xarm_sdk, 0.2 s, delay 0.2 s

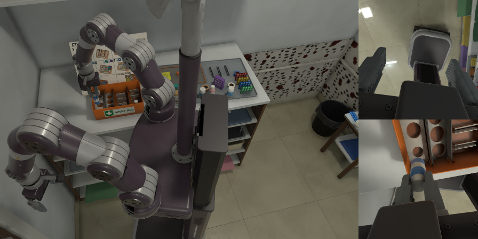R 424 -366 169, 0 0 -100, -95 -32 0, 20. L 419 179 212, 0 0 -100, 0 -100 0, 94. Base. Camera -78 499 1168, 5 -60 -80, -99 -11 2
right.set_servo_cartesian([424.3, -365.9, 169.5, 179.8, 0.2, -71.0])
right.set_gripper_position(182)
left.set_servo_cartesian([418.9, 178.9, 212.4, -179.9, 0.1, 0.0])
left.set_gripper_position(850)
base.move(0.0, 0.0, 0.0)

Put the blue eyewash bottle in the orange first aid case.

right.set_servo_cartesian([423.7, -365.1, 137.5, 179.7, 0.2, -70.5])
right.set_gripper_position(86)
left.set_servo_cartesian([419.0, 179.0, 212.4, -179.9, 0.1, 0.0])
